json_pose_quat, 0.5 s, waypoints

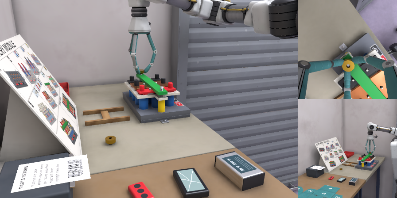R 415 -551 112, 0 -1 -100, -32 95 0, 21, tips 0 -15 197, 18 7 198, -14 8 198. Base. Camera 709 389 320, -31 -90 -31, -94 33 -1
{"arm": {"position": [0.415, -0.551, 0.112], "rotation": [0.001, 0.164, -0.987, 0.002], "gripper": 0.021, "thumb": [0.000, -0.015, 0.197], "index": [0.018, 0.007, 0.198], "middle": [-0.014, 0.008, 0.198]}, "base": [0.000, 0.000, 0.000]}

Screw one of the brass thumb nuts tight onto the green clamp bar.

{"arm": {"position": [0.414, -0.550, 0.112], "rotation": [0.000, -0.451, -0.893, 0.001], "gripper": 0.006, "thumb": [0.000, -0.004, 0.194], "index": [-0.003, -0.001, 0.191], "middle": [0.003, -0.002, 0.191]}}
